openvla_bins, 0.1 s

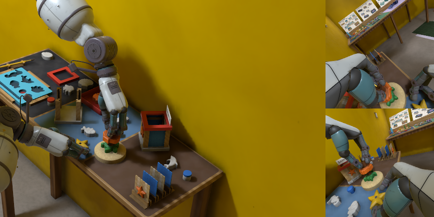R -278 121 1770, 49 19 85, 73 45 -51, 30, tips 21 23 153, 22 93 155, 9 54 93. L -163 63 1720, -10 81 58, -57 -52 63, 11, tips 22 -40 153, 34 -72 155, 9 -71 154. Base. Camera 1166, 10 -81 -58

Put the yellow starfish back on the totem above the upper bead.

128 128 128 128 128 128 49 128 129 128 128 127 128 128 128 128 128 128 128 128 128 128 20 128 131 129 128 126 128 128 127 128 128 128 128
